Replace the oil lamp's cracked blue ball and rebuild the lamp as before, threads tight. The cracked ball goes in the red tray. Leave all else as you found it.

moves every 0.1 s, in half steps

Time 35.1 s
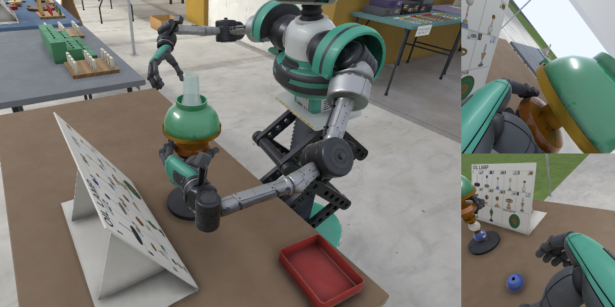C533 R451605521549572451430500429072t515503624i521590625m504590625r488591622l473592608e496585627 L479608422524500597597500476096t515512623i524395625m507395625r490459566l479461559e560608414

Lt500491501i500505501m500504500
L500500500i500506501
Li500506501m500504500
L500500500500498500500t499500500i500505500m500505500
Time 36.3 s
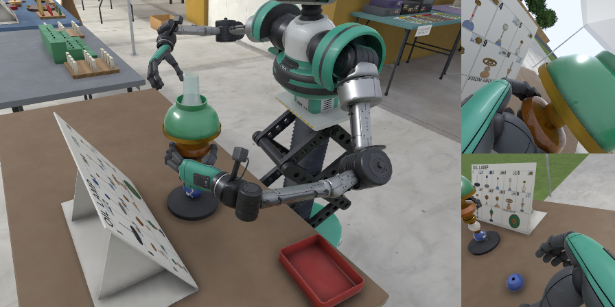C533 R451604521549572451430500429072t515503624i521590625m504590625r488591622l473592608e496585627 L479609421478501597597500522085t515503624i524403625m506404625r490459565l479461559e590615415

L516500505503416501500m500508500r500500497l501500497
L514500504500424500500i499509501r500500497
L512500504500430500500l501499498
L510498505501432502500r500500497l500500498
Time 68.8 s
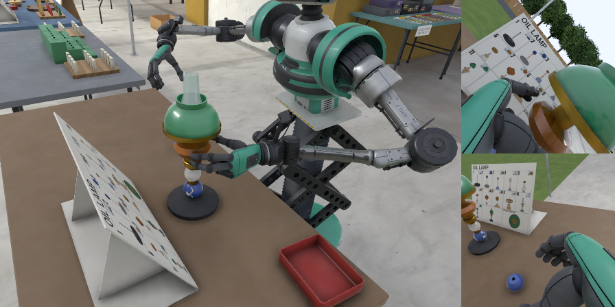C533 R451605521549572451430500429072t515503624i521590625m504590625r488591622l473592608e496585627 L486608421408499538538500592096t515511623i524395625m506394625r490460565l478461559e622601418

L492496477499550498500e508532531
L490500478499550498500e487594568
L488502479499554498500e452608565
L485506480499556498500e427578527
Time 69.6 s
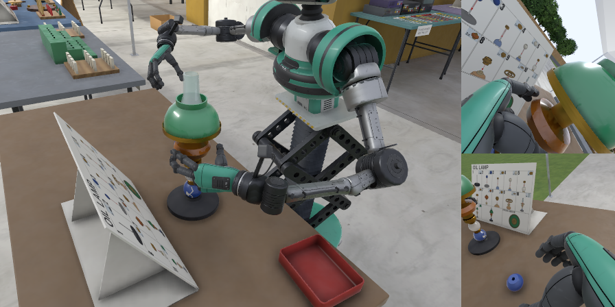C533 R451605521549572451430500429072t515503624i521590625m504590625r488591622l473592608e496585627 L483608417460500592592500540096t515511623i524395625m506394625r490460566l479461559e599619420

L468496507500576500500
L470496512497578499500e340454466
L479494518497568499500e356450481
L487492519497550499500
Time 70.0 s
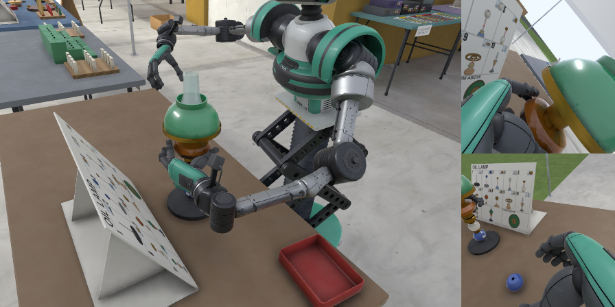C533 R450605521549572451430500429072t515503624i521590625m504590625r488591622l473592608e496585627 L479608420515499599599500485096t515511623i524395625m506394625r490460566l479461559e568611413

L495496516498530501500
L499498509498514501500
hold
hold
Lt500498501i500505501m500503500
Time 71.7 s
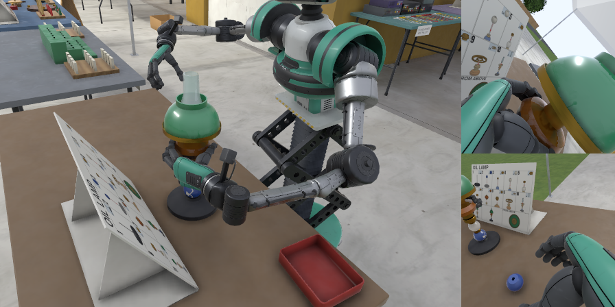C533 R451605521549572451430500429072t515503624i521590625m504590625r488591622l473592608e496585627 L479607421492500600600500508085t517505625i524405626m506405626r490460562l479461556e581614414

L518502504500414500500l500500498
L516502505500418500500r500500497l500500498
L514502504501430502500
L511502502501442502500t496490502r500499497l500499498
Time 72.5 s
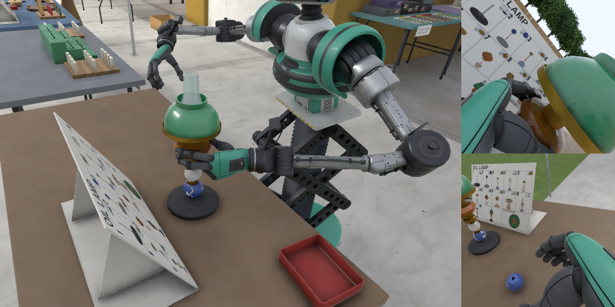C533 R450605521549572451430500429072t515503624i521590625m504590625r488591622l473592608e496585627 L480607422416500554554500584084t516504625i524405626m505404626r490459557l479459552e616601414

L508500504499442503500e485522505
L506500506498436501500r500498499e475584544
L503500509498420501500e443640587
L499500515498406501500e399664625
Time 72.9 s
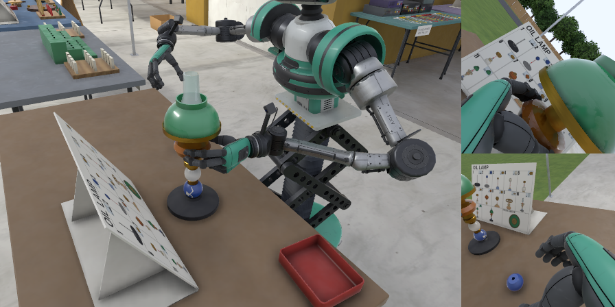C533 R451604521549572451430500429072t515503624i521590625m504590625r488591622l473592608e496585627 L481608422401500510510500599084t516507625i524408626m506406626r490457556l478458551e611614421

L492500520500398500500t495486502i500502500e359650650
L487500519501396502500e333608654
L483500518499396503500e318560642
L482500515498396501500e316518622
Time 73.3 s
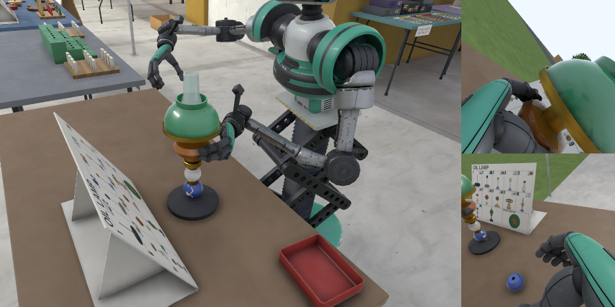C533 R451604521549572451430500429072t515503624i521590625m504590625r488591622l473592608e496585627 L481609423414500450450499586084t515506625i524408626m506406626r490457556l478458551e580637450

L480500511498400501500e325482595
L481500506498410501500e348462575
L485498501498434501500t497488502i499505501e392460567
L490498497498458501500e436470560
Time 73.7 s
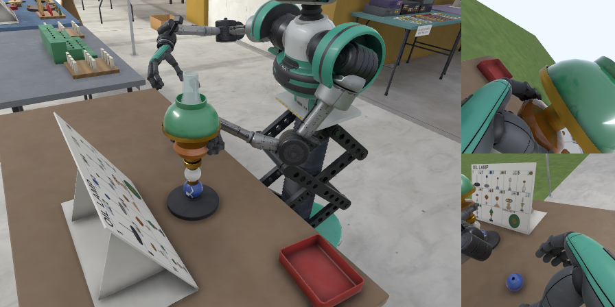C533 R450605521549572451430500429072t515503624i521590625m504590625r488591622l473592608e496585627 L480609424467500406406500533084t514504625i524406626m506405626r490457556l478458551e550632467

L494500496e470484536
L498500494499494498500
Lt499490502m501508500
L498500494
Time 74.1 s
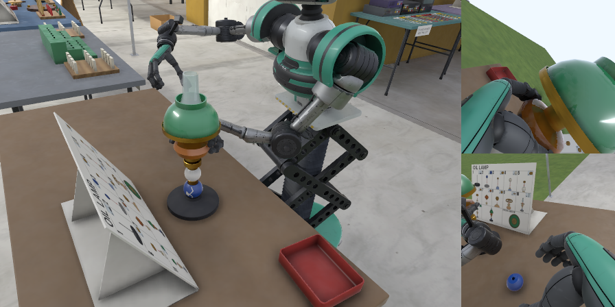C533 R451605521549572451430500429072t515503624i521590625m504590625r488591622l473592608e496585627 L480610424475501403403500525084t514505625i524407626m506405626r490457556l478458551e547630472

Lt499483502i499508500m501510499l500500501
Lt500466501i499517500m500518498r500500501
Lt501453499i498523500m500524497
Lt501453498i498523500m500524497
Lt501453496i498524499m500526496r500500499
L500496494
L500490494l500500499
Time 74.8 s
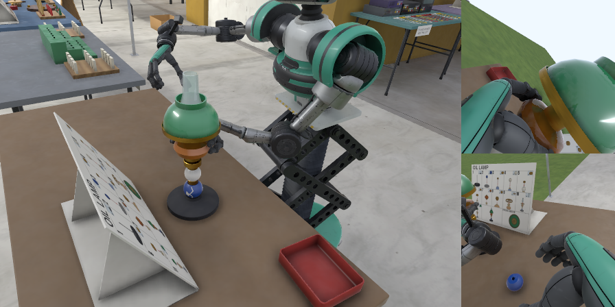C533 R451605521549572451430500429072t515503624i521590625m504590625r488591622l473592608e496585627 L480609424475501403403500525080t515502625i524408626m505406625r490457556l478458551e547630472

L499484496
L499480496498500501500
L501478497t505452496
L502480499t509452497
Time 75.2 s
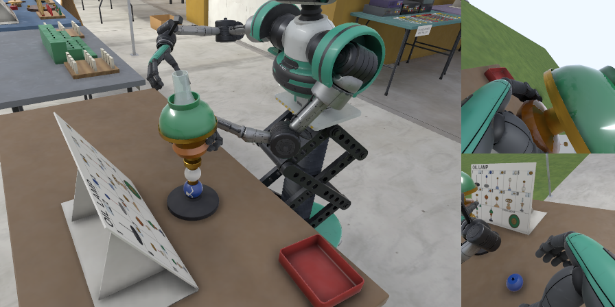C533 R450605521549572451430500429072t515503624i521590625m504590625r488591622l473592608e496585627 L480607423475501403403500525080t508503625i524410626m505406625r490457556l478458551e546630472

L503486501
Lt512452497i497522499
L500494500
L500494500t512452497
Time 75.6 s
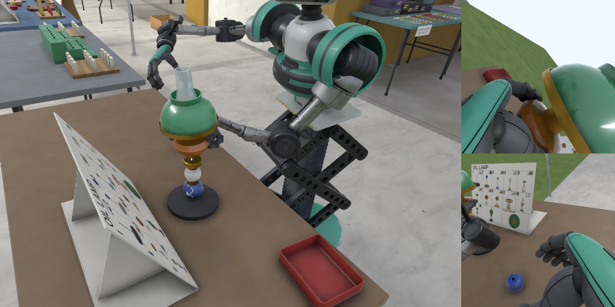C533 R450605521549572451430500429072t515503624i521590625m504590625r488591622l473592608e496585627 L480606423475501403403500525080t510503625i524409626m505406625r490457556l478458551e546629472

Lr500503506
Lt509452497m501524497r500502507
Lt506452497r500502506
Lt505453497r500503505
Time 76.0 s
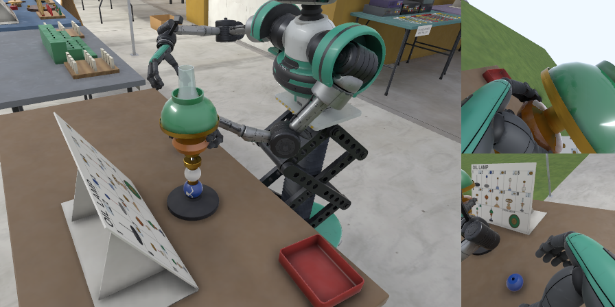C533 R450605521549572451430500429072t515503624i521590625m504590625r488591622l473592608e496585627 L480605423475500403403500525080t514503625i523410626m505407625r490460562l478458551e546629472

Lt504453497r500503504
Lr500503504
Lr500503504
hold
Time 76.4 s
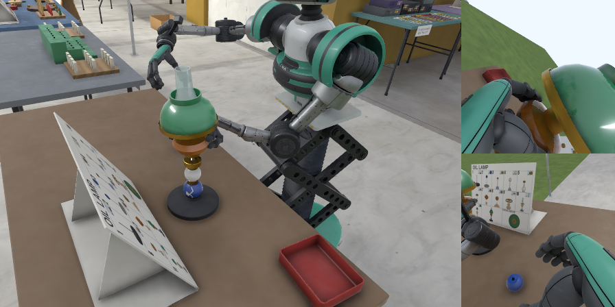C533 R450605521549572451430500429072t515503624i521590625m504590625r488591622l473592608e496585627 L480605423475500403403500525079t511503625i523410626m505406625r490464568l478458551e546629472

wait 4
L503496501
L503494501
hold
hold
hold
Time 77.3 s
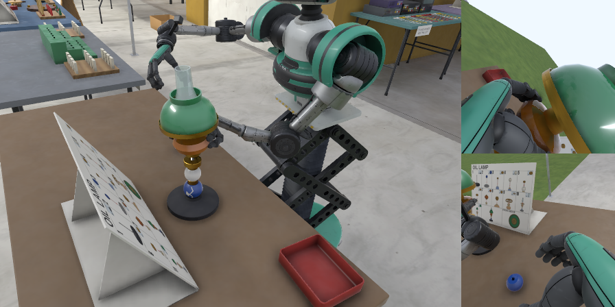C533 R450605521549572451430500429072t515503624i521590625m504590625r488591622l473592608e496585627 L480605423475500403403500525079t511503625i523410626m505406625r490465569l478458551e546629472

L504482501499510503500e511506482
L506468500498520505500e522512465
L510458499496528508500e529514454
L509460495496528508500e533514461
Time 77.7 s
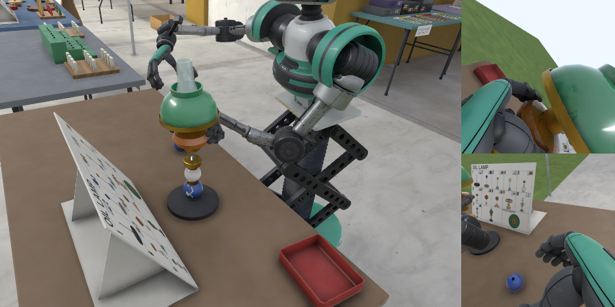C533 R450605521549572451430500429072t515503624i521590625m504590625r488591622l473592608e496585627 L480601423466499406406498534079t511503625i523410626m505406625r490465569l478458551e550631466

L510464486498528507500e535514467
L510470473499528504500
L513480451499528503500
L517490431498526501500
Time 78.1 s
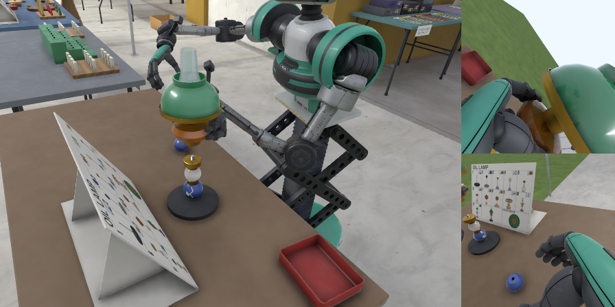C533 R450605521549572451430500429072t515503624i521590625m504590625r488591622l473592608e496585627 L481594419447496415415495553079t511503625i523410626m505407625r490465569l478458551e558634459

L520498417498526501500r500503505
L520500411500528500500
L520500411500530500500r500502505e576498438
L520498409500528500500r501501506e578492437
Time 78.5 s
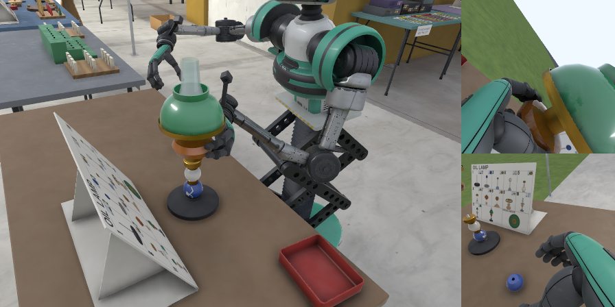C533 R450605521549572451430500429072t515503624i521590625m504590625r488591622l473592608e496585627 L484594401430495429429495571079t512503625i523410626m505407625r490468573l478458551e572636448

L521498408500528500500r501501507e579486441
L521500406500528500500r501500507e579480446
L521500408500528500500e579474448
L520500411500528500500
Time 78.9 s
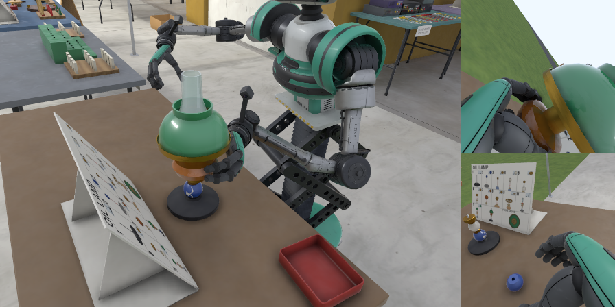C533 R450605521549572451430500429072t515503624i521590625m504590625r488591622l473592608e496585627 L487594385418495443443495582079t513503625i523409626m505407625r491470577l478458551e588632437

L519498420500524500500
L518498428500520500500
L515498444500514500500
L510498461500510500500
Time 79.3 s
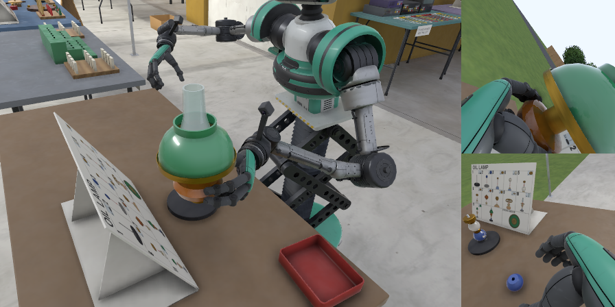C533 R450605521549572451430500429072t515503624i521590625m504590625r488591622l473592608e496585627 L489594371409495458459496591079t513503625i523409626m505407625r492470577l478458551e599626430

L507498478
L504496492500502500500
hold
hold
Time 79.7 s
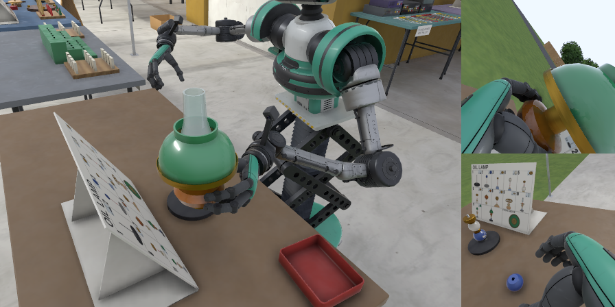C533 R450605521549572451430500429072t515503624i521590625m504590625r488591622l473592608e496585627 L490594367408495462462496592079t513503625i523409626m505407625r492470577l478458551e601624428

Rl500499501
Rt500498501i500502501m500501500r500498500
Rt500494501i501508501m501505501r500484497l501492502
Rt500489500i502509501m501511501r501457479l504466498
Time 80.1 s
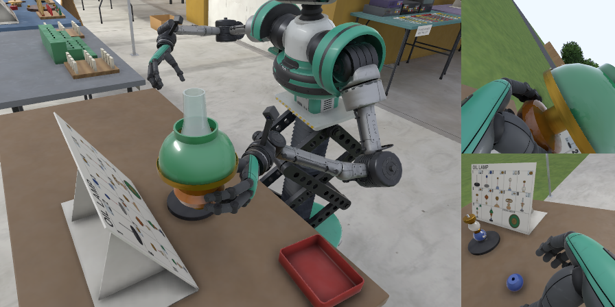C533 R450605521549572451430500429081t515499625i521596626m505593626r488582620l474586610e496585627 L490594367408495462462496592079t513503625i523409626m505407625r492470577l478458551e601624428

Rt500487498i502509499m502514500r502454459l507449477
Ri502508498m502511499r502468449l504458455
Rm501506499r501489465l502482454
Rr501498484l500498474
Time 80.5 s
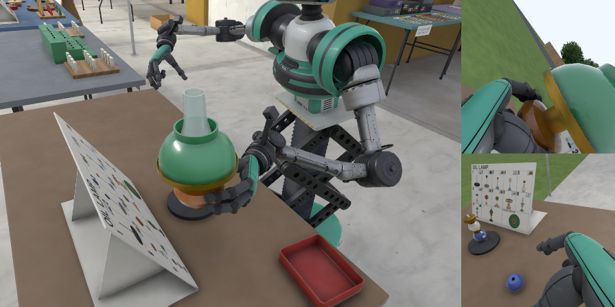C533 R450605521549572451430500429096t515488623i524603625m506606625r490540569l478538565e496585627 L490594367408495462462496592079t513503625i523409626m505407625r492470577l478458551e601624428

Rr501500496
Rl501500498
Rr500500499l501500498
Rt500502501i500499500l500501497
R506500485500502500500t500512502i500494501m500494500l500501498
R512504462501504502500t500515501i500489500m500489500
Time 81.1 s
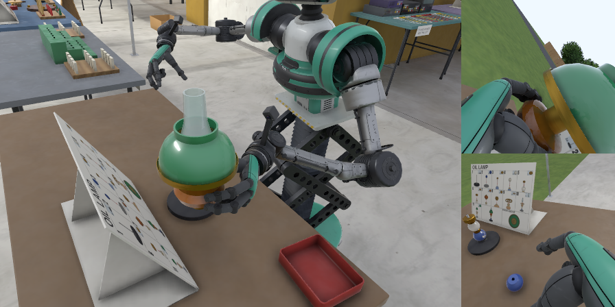C533 R450605521549572451429500429096t515489623i524602626m506606625r490540566l479538560e496585626 L490594367408495462462496592079t513503625i523409626m505407625r492470577l478458551e601624428

R520508430503506503500m500488500
R525512401505510502500t500503500m500490500
R531514380505512502500t500502500m500495500
R535516372504512505500t500503500m500499500
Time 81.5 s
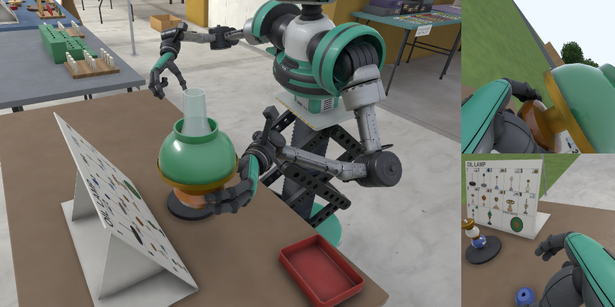C533 R455607501546574450425501433076t515502624i524592625m506592625r490540566l479539560e489592616 L490594367408495462462496592079t513503625i523409626m505407625r492470577l478458551e601624428

R536514371504512505500t500502500i500498500m500499500
R536514371504514505500m500499500
R536516369504514505500t500499500
R536516369504514505500m500499500
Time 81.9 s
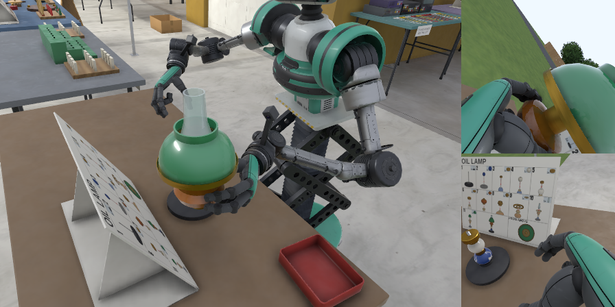C533 R462611475539576449420501440072t515504624i524591625m506591625r490540566l479539560e480600594 L490594367408495462462496592079t513503625i523409626m505407625r492470577l478458551e601624428

R534516370504514505500
R535516372506514504500e488510371
R535516374506512504500e497502372
R535514378504512505500e507498377
